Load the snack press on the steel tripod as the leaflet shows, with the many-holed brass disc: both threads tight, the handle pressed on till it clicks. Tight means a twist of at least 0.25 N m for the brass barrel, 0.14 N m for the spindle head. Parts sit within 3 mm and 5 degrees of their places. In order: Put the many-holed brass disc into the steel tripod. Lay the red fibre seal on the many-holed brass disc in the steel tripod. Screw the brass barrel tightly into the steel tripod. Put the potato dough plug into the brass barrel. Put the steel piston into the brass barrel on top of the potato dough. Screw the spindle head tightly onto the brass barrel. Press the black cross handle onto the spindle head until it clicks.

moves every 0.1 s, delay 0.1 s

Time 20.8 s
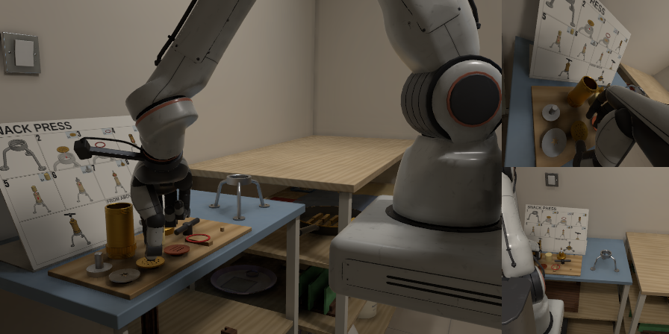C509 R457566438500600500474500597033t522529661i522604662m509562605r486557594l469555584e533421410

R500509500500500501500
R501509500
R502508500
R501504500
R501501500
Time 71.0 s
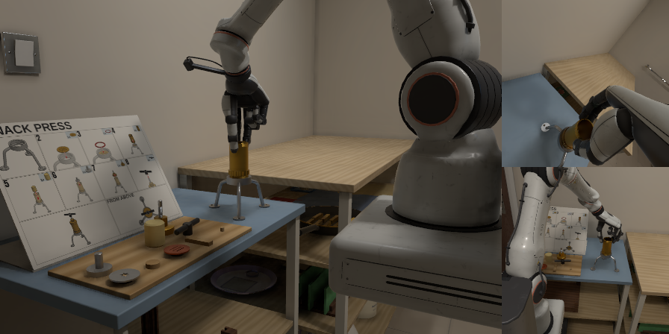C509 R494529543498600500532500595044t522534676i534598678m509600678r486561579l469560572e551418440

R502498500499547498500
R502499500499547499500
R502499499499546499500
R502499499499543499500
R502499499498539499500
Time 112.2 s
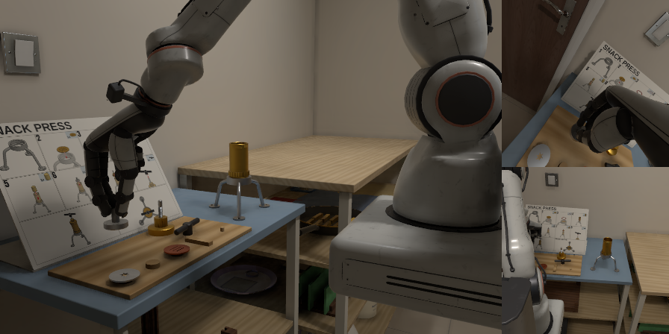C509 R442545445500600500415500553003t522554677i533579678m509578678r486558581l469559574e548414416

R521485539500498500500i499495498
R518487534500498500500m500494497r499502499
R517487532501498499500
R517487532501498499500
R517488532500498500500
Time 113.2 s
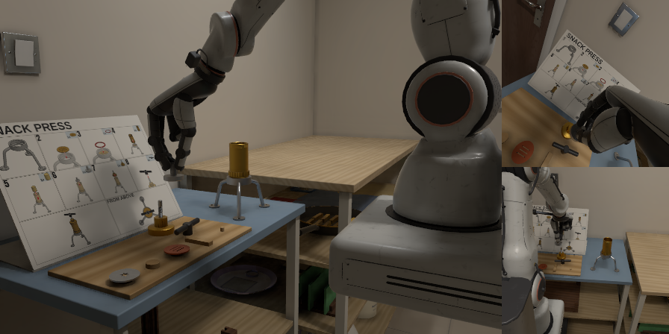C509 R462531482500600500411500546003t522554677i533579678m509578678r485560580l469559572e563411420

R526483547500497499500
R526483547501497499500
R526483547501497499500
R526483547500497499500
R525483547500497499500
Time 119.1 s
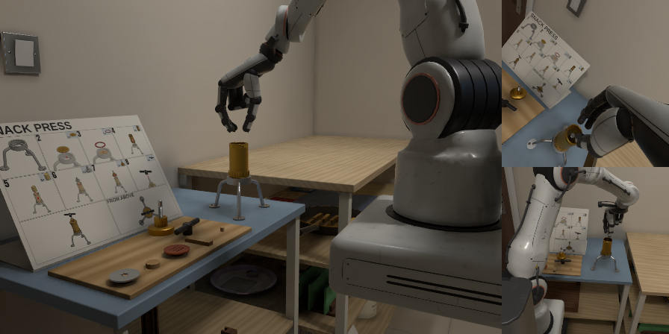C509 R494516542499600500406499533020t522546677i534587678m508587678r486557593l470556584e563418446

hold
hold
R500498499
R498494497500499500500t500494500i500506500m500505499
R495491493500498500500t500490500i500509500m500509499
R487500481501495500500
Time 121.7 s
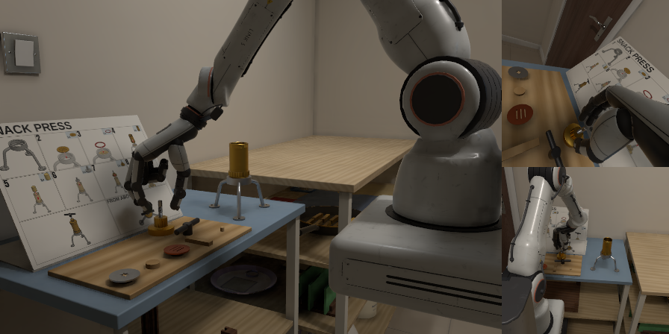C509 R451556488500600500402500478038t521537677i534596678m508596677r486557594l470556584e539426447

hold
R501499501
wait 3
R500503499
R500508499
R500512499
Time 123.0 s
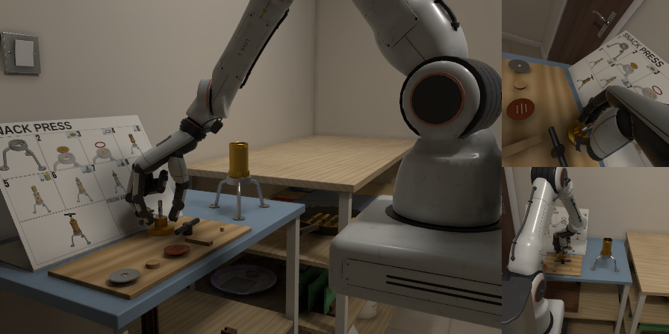C509 R451563488500600501403501478030t522542677i534592678m508593677r486557594l470556584e536428449

R501499500t500504500i500495500m500496500
Rt500499500i499495500m501496501
Ri499500500m501496501
Rt500505498i499497499m500500499
Rt501513497i499496498m499498498r500501496l500500497
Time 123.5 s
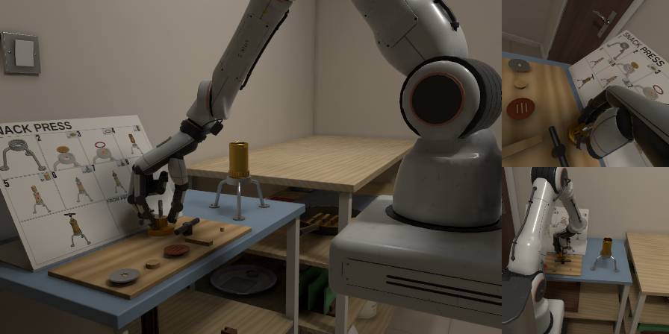C509 R451564488500600501402500478024t521542677i534587679m509588679r486557594l470556584e536429449

Rt501514497i499495499r500500496l501500496
R500498500i499495499m500497499r500500496
R500492500t501511497r500500496l501501496
R501483500t501510497i499493498m500496498r500500496
R503471503500499500500m500495498r500501496l501501497
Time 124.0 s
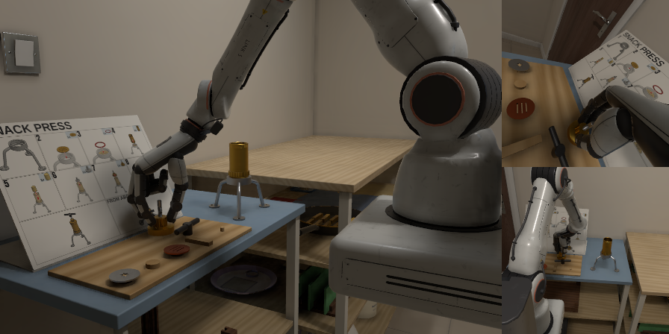C509 R451563488500600501403500478022t522546676i534588679m509589678r486557589l470556580e536428449

R507463507500497500500t501512497i499492498m500494498r500501496l500501497
R513460516499494500500t501514496i499492497r500501496l500501497
R519461524499490500500i499491497m500494497r499501496l500501497
R524465530499488500500r499501497l500501497
R527468534499486499500i498492498r499501497
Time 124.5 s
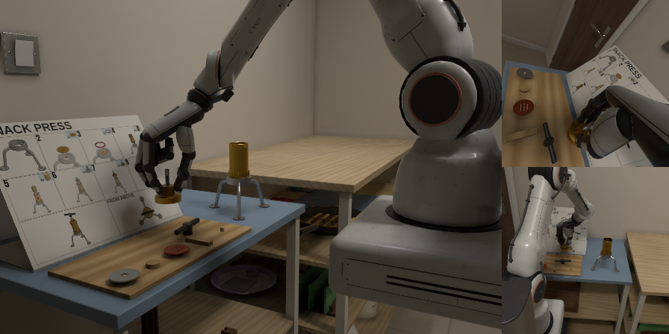C509 R456545494499600501405500469021t521546676i534587678m509589678r486558583l470558575e544423446

R529471536499486499500
R529471536499486499500r500502498l500501499
R529470535499486498500
R529469536499485498500
R528470535499486499500
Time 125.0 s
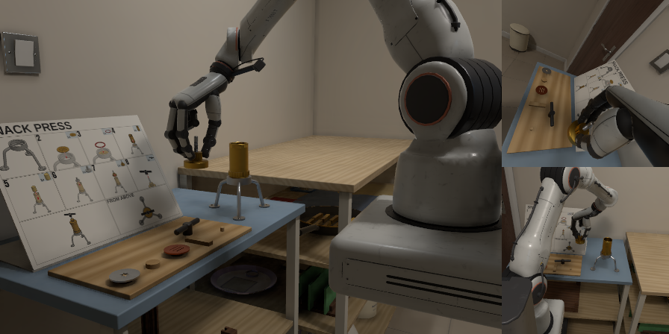C509 R471528513499600500416499445021t521546676i534588678m509589677r486560579l469560572e548426455

R529470536500486499500
R528471535500486498500
R528472534499485498500
R527476532499486498500
R524483529499488498500
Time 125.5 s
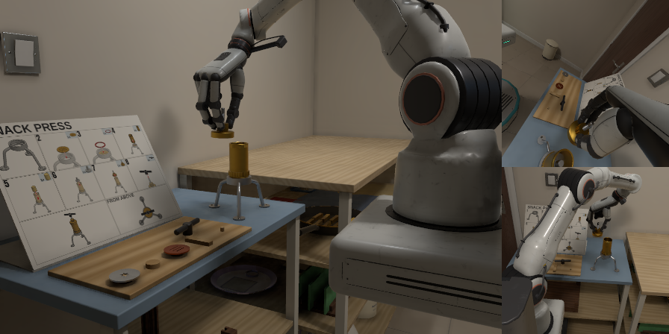C509 R486512532498600500435499424021t521546676i534588678m509589677r486560579l469560572e549436469

R517499520499492498500
R509515510500496498500
R504520503500498498500
R502517500
R501509499
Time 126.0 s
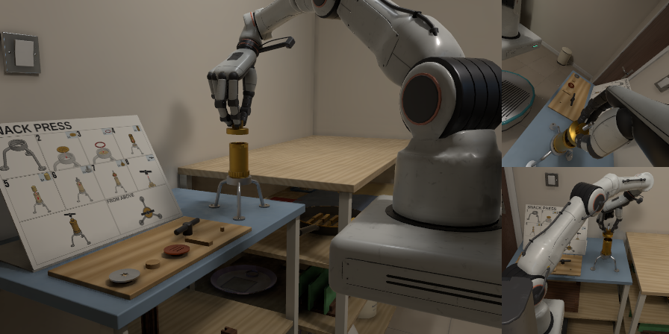C509 R494513542500600499445499416021t521546676i534588678m509589677r486560579l469560572e548447478

R500501498
hold
hold
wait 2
R501498498
hold
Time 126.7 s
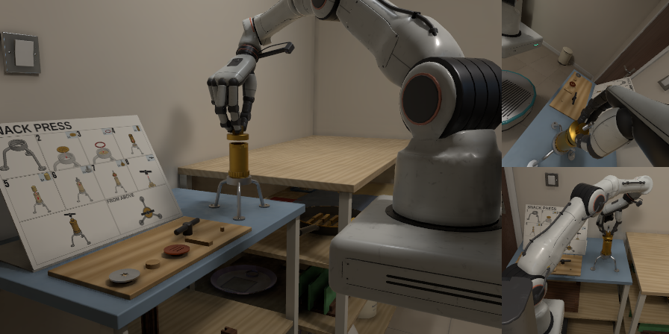C509 R494516542500600499445500416021t521546676i534588678m509589677r486560579l469560572e547448478

R500498498
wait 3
R501500499
R502501500
R502503500
R502503500
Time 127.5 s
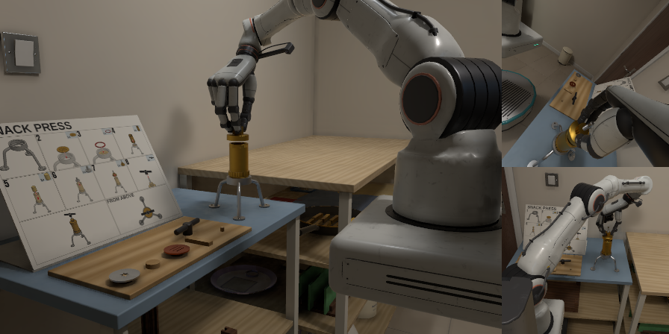C509 R494517542500600499445500416021t521546676i534588678m509589677r486560579l469560572e548447478

R501503500
R501503500
R501503499
R501503498
R500503498
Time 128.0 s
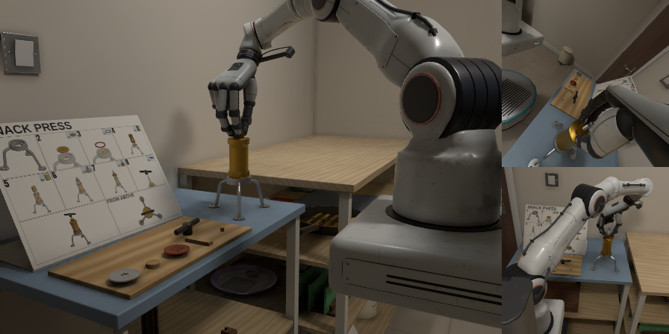C509 R494519543500600499445500416021t521546676i534588678m509589677r486560579l469560572e548448479

R500503498t503514496m499494498r499501500
R501498498
hold
hold
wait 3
R500499498500502500500
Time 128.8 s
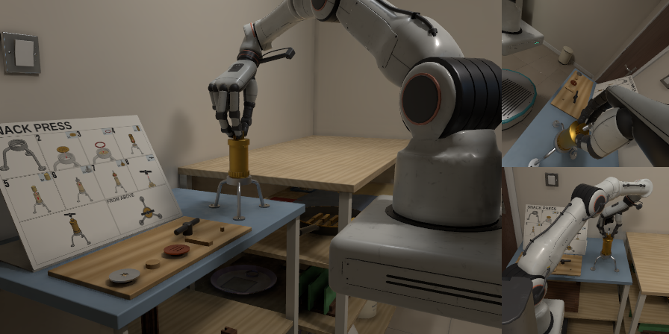C509 R494520543500600499445500416021t521546676i533587678m508588677r485561579l469560572e548448479

R500499498501506500500t503513497i500493498m500495499
R501499498501514501500t503512497i500494498
R501499498501523501500m500496498
R501499498501532501500t503512497m500496498
R501499498501540501500t503511497i499495498
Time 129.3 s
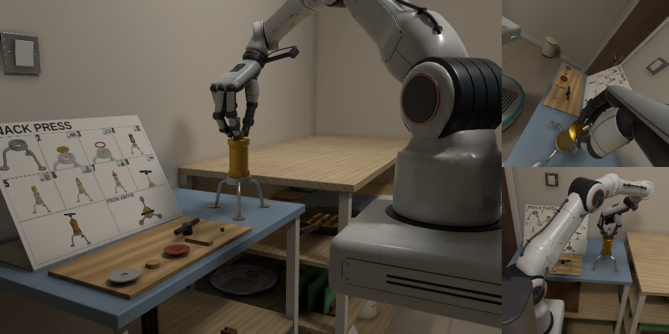C509 R494520543501600500426500433021t521545676i535586678m508588677r485561579l469560572e551442475

R501498498501544501500
R501498498501546501500
R501498498502546501500
R501498498502544501500m500496499
R500498498503539501500t501510498
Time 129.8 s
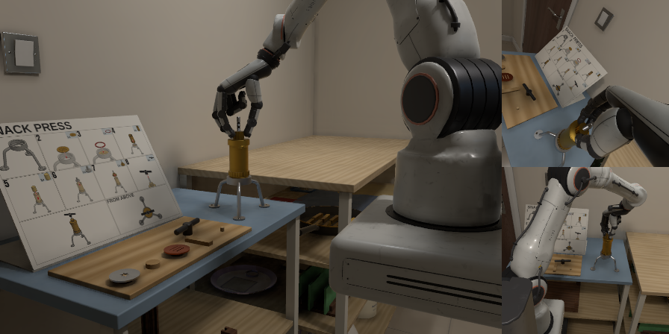C509 R494520542501600498401501510021t522546676i535587678m508589677r485561579l469560572e560423456

R500497498503532501500
R500497499502528501500
R500498499502526500500
R500498499502523500500
R500497499502519500500
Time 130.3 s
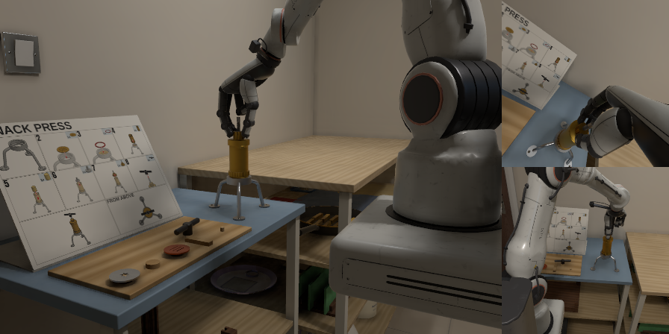C509 R494520542500600499422500563021t522546677i535587678m508589678r485561579l469560572e563416441

R500497500501518500500
R499498500501517500500
R499497500501517499500
R499497499501518499500
R499498499501518500500
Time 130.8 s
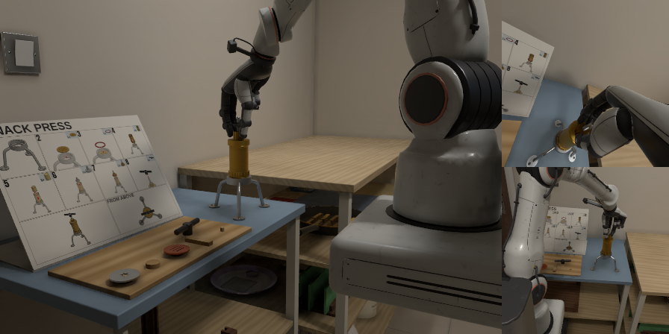C509 R494520542500600499448501586021t522545677i535587678m508589678r485561579l469560572e563414436

R499498499501517500500
R499498499500518499500
R499498500500518499500
R499498500500521499500
R499498500501527499500
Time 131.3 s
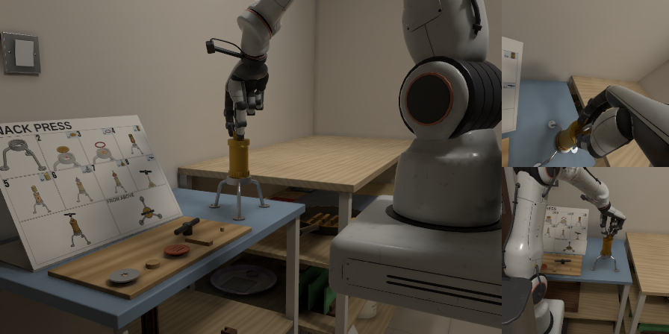C509 R494520542499600499480501598021t521545677i535586677m508589678r485561579l469560572e560414434

R499498500501532499500
R499498500500538499500
R499498501500544499500t504511497m500495498
R500498501500547499500
R500498501500546499500
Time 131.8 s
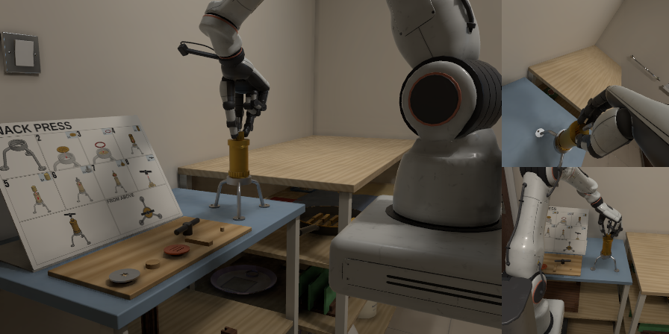C509 R494520542499600500549500587021t521545677i535586677m508589678r485561579l469560572e550418439

R500499501499546499500
R501499501499545499500
R501499500499542499500
R501499500499537499500
R501500500499529500500t501506499i499498500m500498499
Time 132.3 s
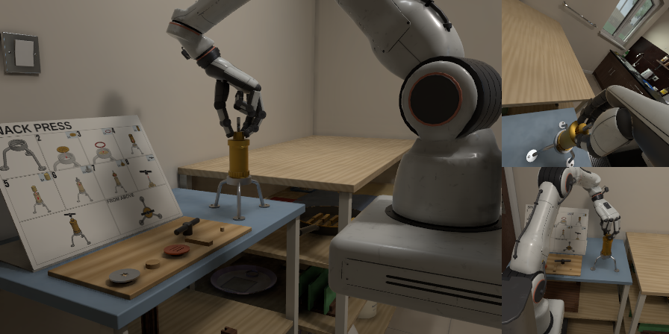C509 R493520543500600502597500522021t522545677i535586677m508588678r485561579l469560572e534433455

R501500500498517500500t500501500i500499500m500499500
R501499500498508500500t500499500i500501500m500501500
R501500499t501498500i500502500m500502500
Rt501498500i500503500m500502500
Rt501497500i500503500m500503500
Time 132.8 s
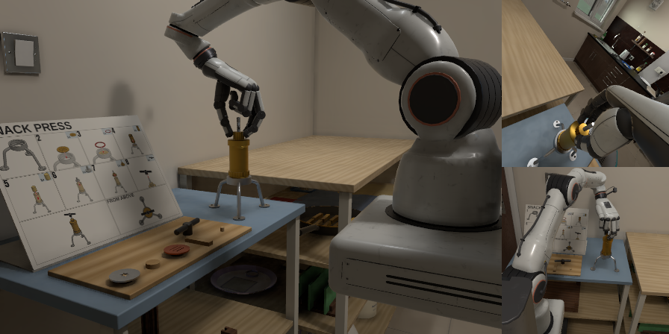C509 R493520543500600500600500499025t521543677i535588678m508590678r485561579l469560572e529443462

Rt500494500i500506500m500505500r500499502l500499502
Rm500504500r500497509l501497507
Rt500497499i499504500r500499507l501498505
Rm501500500r500499504l501498507
R501499499500496500500r500500503l501499506
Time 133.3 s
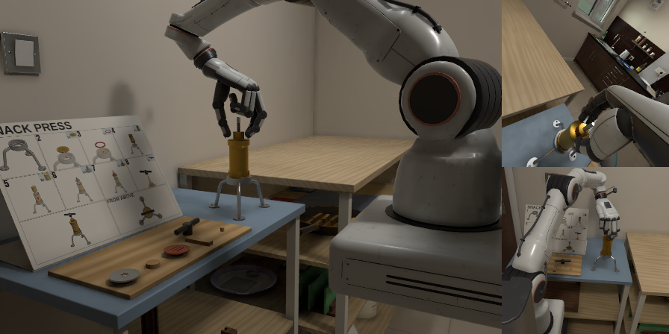C509 R494520543500600500600500499036t521537677i534595678m508595678r485559587l469557578e529443463

R501499499500488500500
R500498498500477500500r500500503l501499503
R500498498500466500500r500500503
R500497498501459501500r500500503l501500501
R500498497501456501500
